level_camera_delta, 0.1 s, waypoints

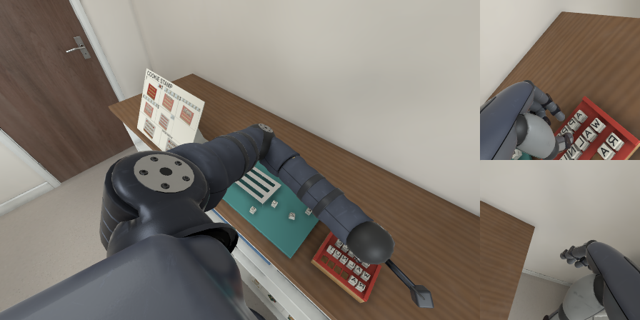R 475 180 -23, 0 100 0, 86 0 52, 96, tips 15 -12 123, 21 106 124, 4 106 125, -13 107 122, -28 104 102. L 329 560 176, -1 100 0, -87 0 -49, 10, tips 15 -29 124, 15 -64 125, 7 -43 71, -10 -41 63, -21 -39 58. Base. Head 59 47. Camera 651, 0 73 68, 100 0 0

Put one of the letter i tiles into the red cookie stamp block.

R500500501500500500500 L509489554499536500499t500500500i500500500m500500500r500500501l500500502 B500500501 E495499
